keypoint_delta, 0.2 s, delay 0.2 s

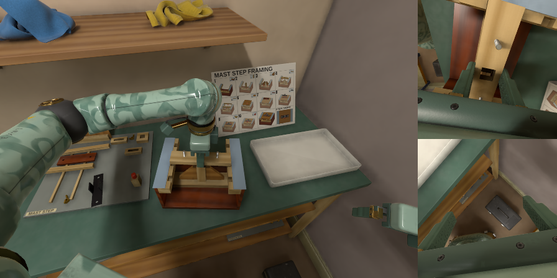R 417 444 159, 14 91 40, 94 1 -34, 110. L -24 434 342, -3 100 0, 2 0 100, 38. Base. Head 20 46. Camera 587, 0 72 69, 100 0 0

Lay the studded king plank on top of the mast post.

R500500500 L500507500501500462502500539 B500500500
